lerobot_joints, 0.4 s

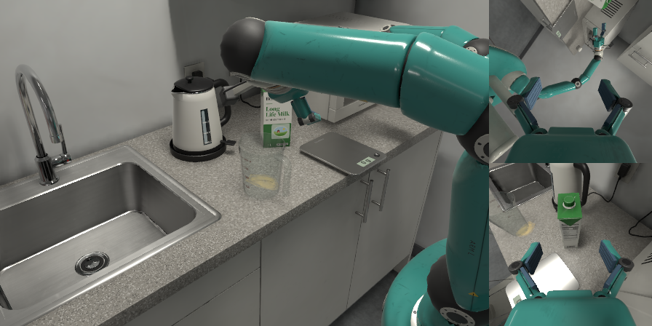R joints 14 46 50 41 62 93, 720 -237 213, 53 68 -51, 80 -60 2, 96. L joints 14 -8 95 39 84 -149, 392 203 393, 28 -81 -52, 63 -26 73, 96. Torso joints 567. Camera -55 732 666, 64 -56 -52, -66 -75 -1
{"right_j1.pos": 13.9, "right_j2.pos": 45.9, "right_j3.pos": 49.7, "right_j4.pos": 40.8, "right_j5.pos": 62.2, "right_j6.pos": 93.4, "right_grip.pos": 100, "left_j1.pos": 13.7, "left_j2.pos": -7.6, "left_j3.pos": 95.0, "left_j4.pos": 39.0, "left_j5.pos": 84.4, "left_j6.pos": -148.8, "left_grip.pos": 100, "t1.pos": 567.3}

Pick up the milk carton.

{"right_j1.pos": 13.0, "right_j2.pos": 49.6, "right_j3.pos": 47.4, "right_j4.pos": 41.6, "right_j5.pos": 60.6, "right_j6.pos": 93.8, "right_grip.pos": 100, "left_j1.pos": 13.7, "left_j2.pos": -7.6, "left_j3.pos": 94.9, "left_j4.pos": 38.9, "left_j5.pos": 84.4, "left_j6.pos": -148.4, "left_grip.pos": 100, "t1.pos": 567.4}
